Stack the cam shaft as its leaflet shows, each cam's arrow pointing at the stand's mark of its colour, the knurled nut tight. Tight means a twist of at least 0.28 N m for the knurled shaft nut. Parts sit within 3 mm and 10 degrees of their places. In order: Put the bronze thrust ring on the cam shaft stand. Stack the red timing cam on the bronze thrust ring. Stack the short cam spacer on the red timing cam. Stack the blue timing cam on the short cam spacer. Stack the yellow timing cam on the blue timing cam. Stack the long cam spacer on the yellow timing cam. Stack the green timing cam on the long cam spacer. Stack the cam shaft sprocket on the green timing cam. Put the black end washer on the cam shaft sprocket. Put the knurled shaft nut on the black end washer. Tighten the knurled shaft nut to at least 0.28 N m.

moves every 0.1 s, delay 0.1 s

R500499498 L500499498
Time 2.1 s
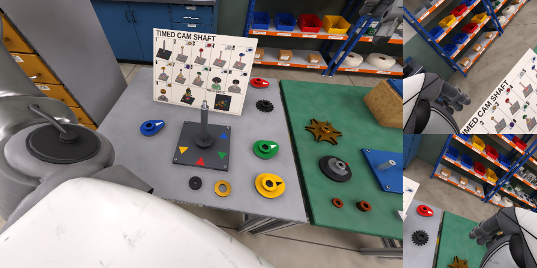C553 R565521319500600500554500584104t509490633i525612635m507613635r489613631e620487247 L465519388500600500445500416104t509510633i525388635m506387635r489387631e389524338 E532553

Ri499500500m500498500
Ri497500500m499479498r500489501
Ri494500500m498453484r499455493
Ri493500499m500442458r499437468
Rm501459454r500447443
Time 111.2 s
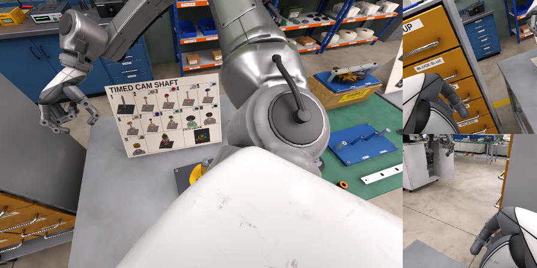C553 R422580322525584452411500454027t515520624i517581624m506547579r489543571e507507372 L368561225521597510545500411034t514484625i516414626m507453580r489456571e412501121 E445553

R519489551502502501500t500499499i500502500
R519489551502502500500e525508506
R519490552502503500500
R519491552502503500500
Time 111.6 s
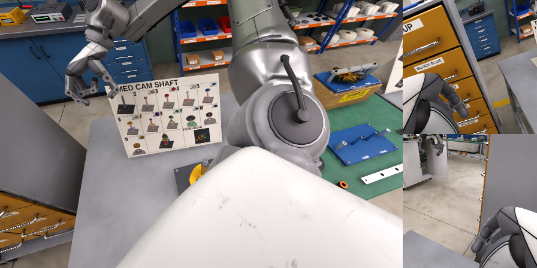C553 R430576343522586454410500457030t514518623i517583624m507547580r489543571e521507374 L368561225521597510545500411034t514484625i516414626m507453580r489456571e411501121 E445553

R519492552502502500500
R519493551502502500500e512510504
R519495551502502500500e510511504
R519498552502503500500
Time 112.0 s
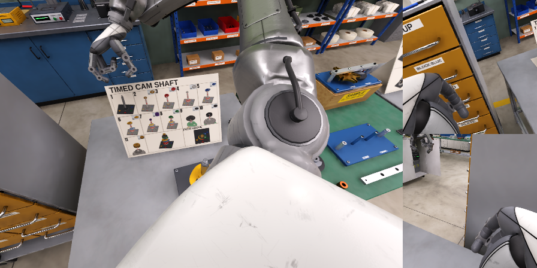C553 R438573364519587455408500461031t514518623i517584624m507547580r489543571e530511375 L368561225520597510545500411034t514484625i516414626m507453580r489456571e411501121 E445553

R519502552502503501500
R518507551502502501500
R517515548502502500500
R516524544502503500500
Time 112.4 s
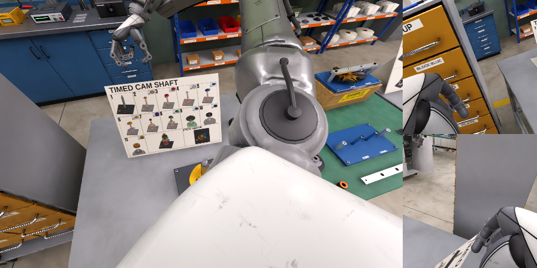C553 R446575386516588456407499465031t514518623i517584624m507547580r489543571e532515377 L368561225520597510545500411034t514484625i516414626m507453580r489456571e411501121 E445553

R514534538503503500500
R511542531503502500500
R509547523502502500500
R507551517502503501500e490524505
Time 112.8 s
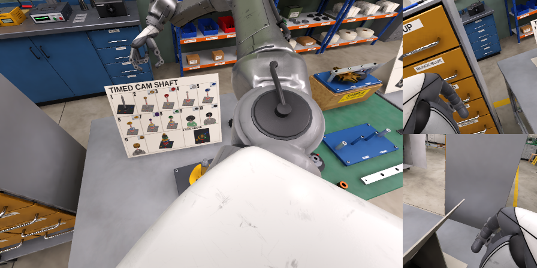C553 R451590401514589457405500468031t514518623i517584624m507547580r489543571e530523379 L368561225520597510545500411034t514484625i516414626m507453580r489456571e411501121 E445553

R505553511503503501500
R503554508503503501500
R502554505503503501500
R502555504503503501500
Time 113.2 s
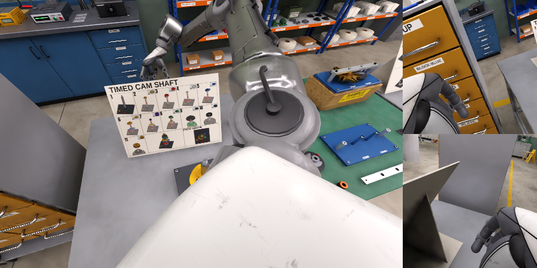C553 R453612406511590459404499472031t514518623i517584624m507547580r489543571e527534381 L368561225520597510545500411034t514484625i516414626m507453580r489456571e411501121 E445553

R502554502503503501500
R502552501503503500500
R501541500
R500529499502502501500
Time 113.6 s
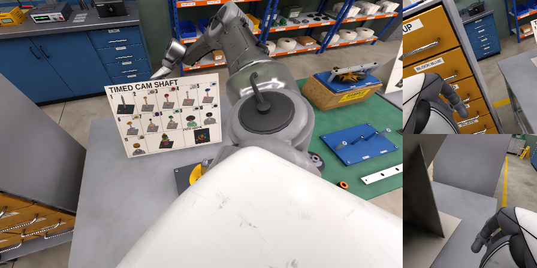C553 R454634408510591461403500476031t514518623i517584624m507547580r489543571e525546382 L368561225520597510545500411034t514484625i516414626m507453580r489456571e411501121 E445553

R500514500
hold
hold
hold
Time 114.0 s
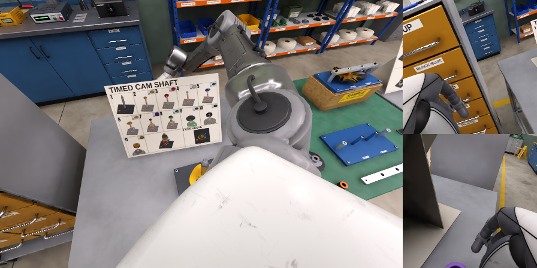C553 R454640408508592462403500477031t514518623i517584624m507547580r489543571e524551382 L368561225520597510545500411034t514484625i516414626m507453580r489456571e411501121 E445553

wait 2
R500499498
R500499497
hold
R500498499
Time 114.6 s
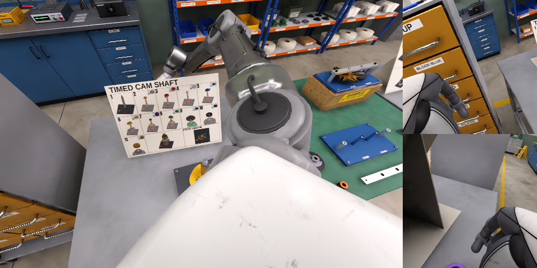C553 R454640408508592462403500477031t514518623i517584624m507547580r489543571e524551382 L368561225520597510545500411034t514484625i516414626m507453580r489456571e411501121 E445553

hold
hold
R502506494
R503514489500499499500
